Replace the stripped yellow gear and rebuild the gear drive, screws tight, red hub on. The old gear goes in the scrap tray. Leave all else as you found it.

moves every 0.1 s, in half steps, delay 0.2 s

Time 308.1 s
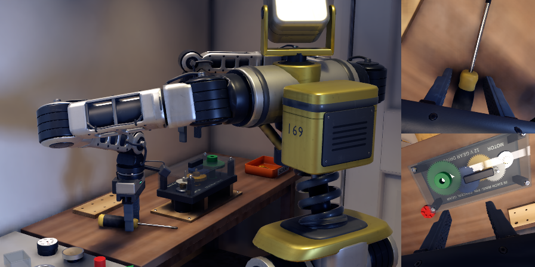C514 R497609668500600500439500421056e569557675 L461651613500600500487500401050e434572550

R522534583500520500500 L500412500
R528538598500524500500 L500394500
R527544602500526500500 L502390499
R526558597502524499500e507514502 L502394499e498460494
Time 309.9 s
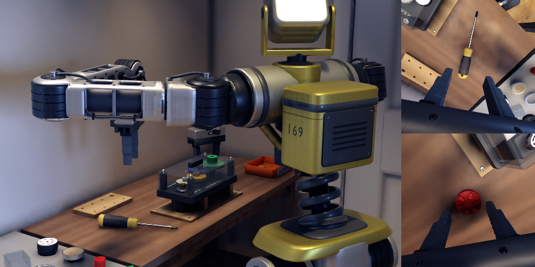C514 R508644708500600500416500445056e570574674 L462609613500600500487500401050e433557546

R500536500
R500526500
R500514500
hold
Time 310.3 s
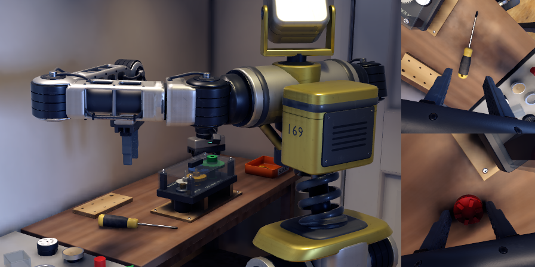C514 R508651708500600500416500445056e568578672 L462609613500600500487500401050e433557546

hold
hold
R500498500500500500460
R500498500500500500460
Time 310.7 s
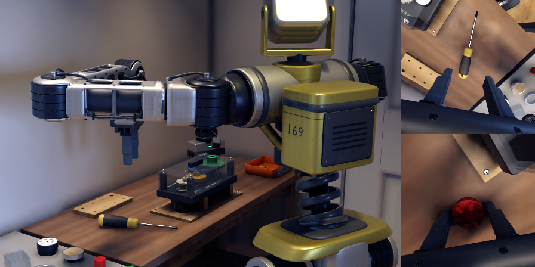C514 R508653708500600500416500445056e568579672 L462609613500600500487500401050e433557546

R500500500500500500460
R500500500500500500490
R500500500500500500490
R500500500500500500490
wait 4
R500484500
R500464500
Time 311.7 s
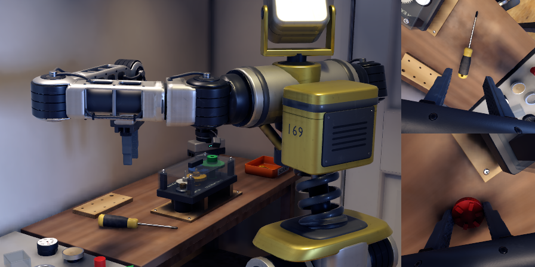C514 R508652708500600500416500445047e568579672 L462609613500600500487500401050e433557546

R501434496
R501410487
R503396472
R503396458
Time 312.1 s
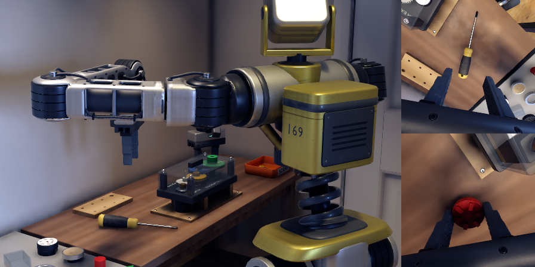C514 R508639706500600500416500445047e573572676 L462609613500600500487500401050e433557546

R507410440
R509430423
R510454406
R513476393
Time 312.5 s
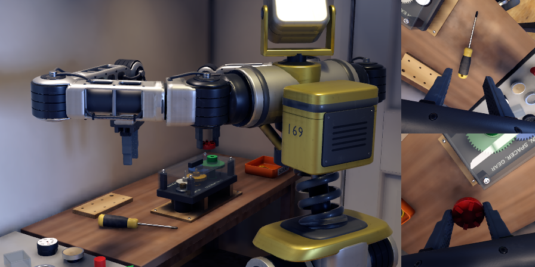C514 R510619694500600501416500445047e580562680 L462609613500600500487500401050e433557546

R513490391
R510500404
R507516440
R502528475
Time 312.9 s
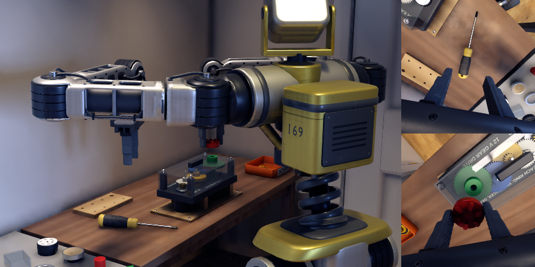C514 R512616671500600501416500445047e584560680 L462609613500600500487500401050e433557546

R500522494
hold
hold
hold
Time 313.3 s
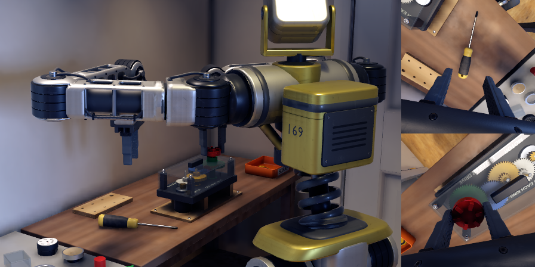C514 R513620668500600500416500445047e583563680 L462609613500600500487500401050e433557546

R498502501
R498506501
R498510499
R498512501
R500510500
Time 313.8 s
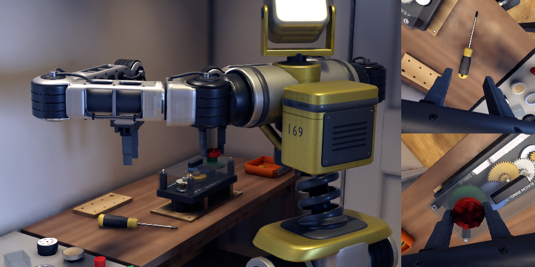C514 R512621668500600500416500445047e583563680 L462609613500600500487500401050e433557546

hold
hold
hold
R500504500
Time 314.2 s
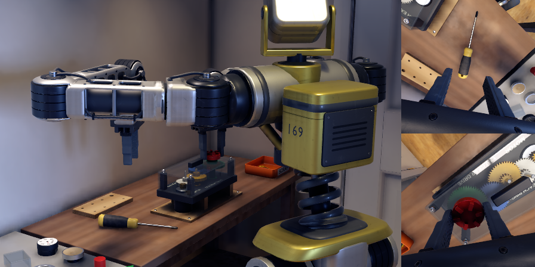C514 R512622668500600500416500445047e583564680 L462609613500600500487500401050e433557546

R500510500
R500514500
R500518500
R500522500
